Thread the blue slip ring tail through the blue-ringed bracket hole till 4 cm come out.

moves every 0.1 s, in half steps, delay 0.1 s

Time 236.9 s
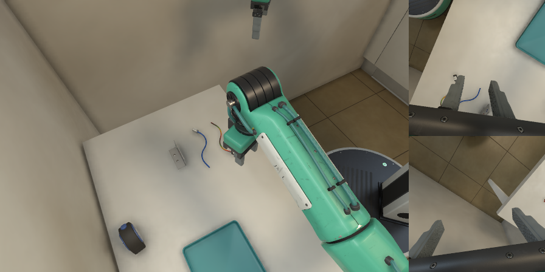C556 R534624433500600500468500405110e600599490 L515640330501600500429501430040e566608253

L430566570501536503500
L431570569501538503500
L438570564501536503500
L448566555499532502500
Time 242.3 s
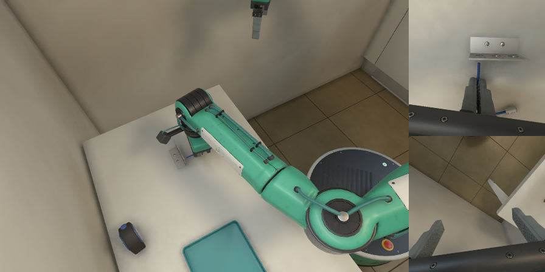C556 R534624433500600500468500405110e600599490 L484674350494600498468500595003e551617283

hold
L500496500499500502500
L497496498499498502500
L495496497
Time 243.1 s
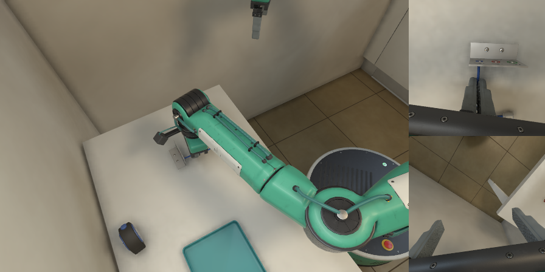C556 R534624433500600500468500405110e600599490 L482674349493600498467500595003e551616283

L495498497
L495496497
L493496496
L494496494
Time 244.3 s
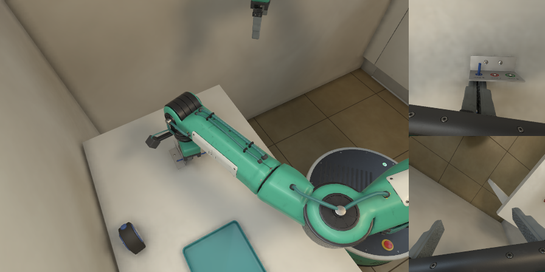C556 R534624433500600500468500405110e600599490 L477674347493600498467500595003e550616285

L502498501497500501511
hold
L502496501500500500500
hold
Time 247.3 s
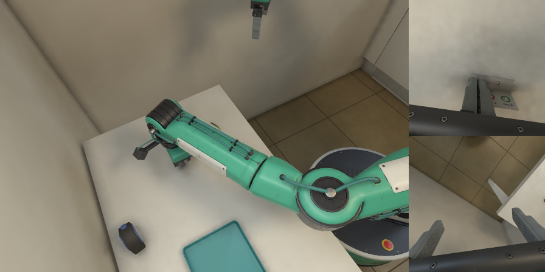C556 R534624433500600500468500405110e600599490 L470675344500600500455500589002e548615292

L488498493
L486496492
L486496492
L486498492
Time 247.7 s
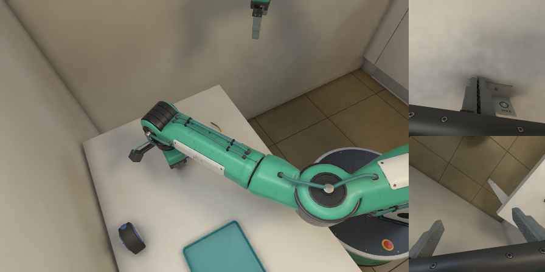C556 R534624433500600500468500405110e600599490 L467675342500600500454500589002e548615294

L487498490
L488496493
L491496495
L496498495
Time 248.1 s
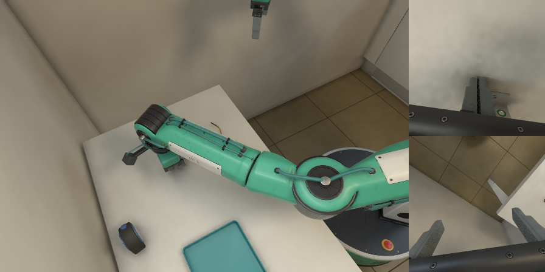C556 R534624433500600500468500405110e600599490 L464675340500600500454500589002e547614297

L501498498
hold
hold
hold
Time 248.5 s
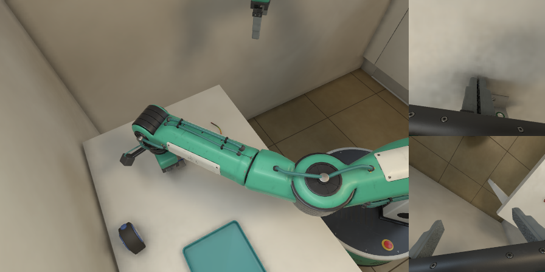C556 R534624433500600500468500405110e600599490 L463675340500600500455500589002e547614298

L503498499500500500516
hold
L503496502
hold
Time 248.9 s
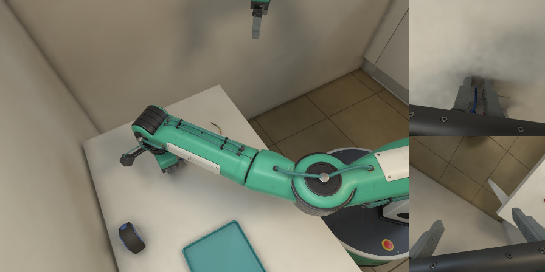C556 R534624433500600500468500405110e600599490 L463675340500600500454500589018e547614298

L503490502
L506478501
L508460502
L511442504
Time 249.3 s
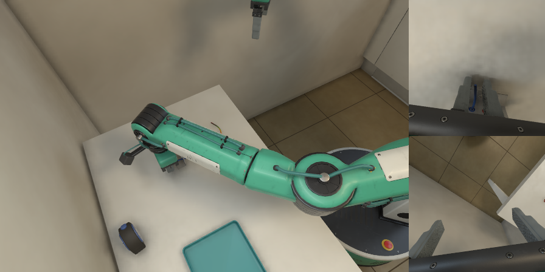C556 R534624433500600500468500405110e600599490 L463673340500600500455500589018e547613298

L517432507500500500518
L520430509
L524432511500500500533
L529432514e500470488
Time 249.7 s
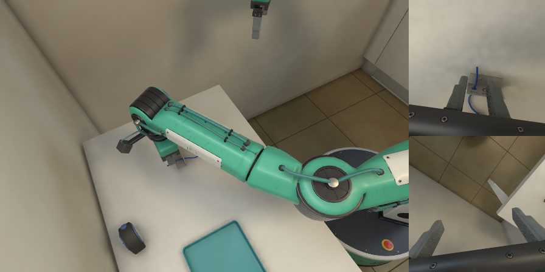C556 R534624433500600500468500405110e600599490 L466660341500600500455500589036e547609294

L530444515500500500507
L524460511
L516478509
hold
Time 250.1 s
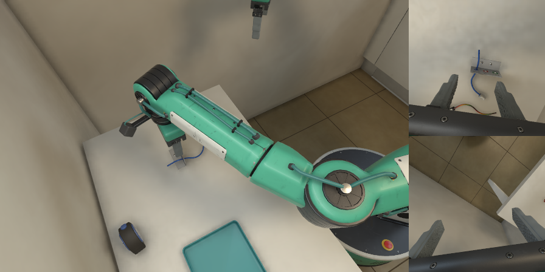C556 R534624433500600500468500405110e600599490 L471649344499600500454500589059e547604290

L503496502
hold
hold
hold
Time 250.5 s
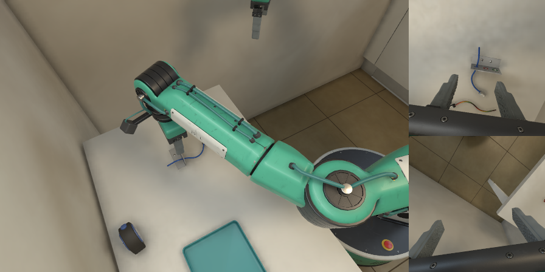C556 R534624433500600500468500405110e600599490 L472648344500600500454500589059e547603290

hold
hold
hold
hold
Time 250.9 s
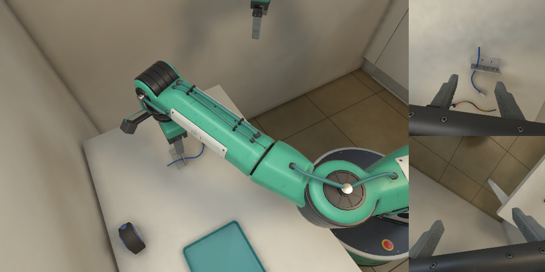C556 R534624433500600500468500405110e600599490 L472648344500600500454500589059e547603290

done
